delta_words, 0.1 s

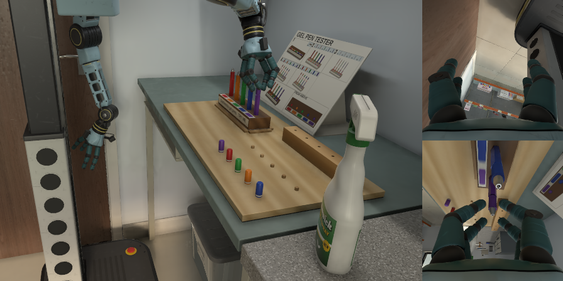R 156 260 1014, 19 91 -38, 90 0 44, 20, tips 19 -18 131, 19 18 131, -19 18 131, -19 -18 131. L -499 680 1344, -51 86 -9, 55 25 -79, 112, tips 19 66 131, 19 -66 131, -19 -66 131, -19 66 131. Base. Camera 1323, 2 40 92, 100 -5 0

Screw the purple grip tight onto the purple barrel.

R right 5 away 5 ccw 36 close 1t500500500i500501500m500499500r500500500 L right 0 tipaway 0r500500500 B500500500
